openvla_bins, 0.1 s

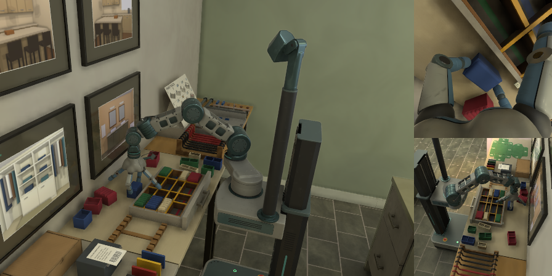R -349 229 1670, -7 91 41, -20 39 -90, 76, tips 0 -47 158, 124 0 138, 0 48 158, -124 0 138. Base. Camera 1749, 7 -91 -41

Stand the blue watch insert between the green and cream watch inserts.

128 128 128 128 128 128 92 128 128 128 128 128 128 128 127 128 128 128 128 128 128 128
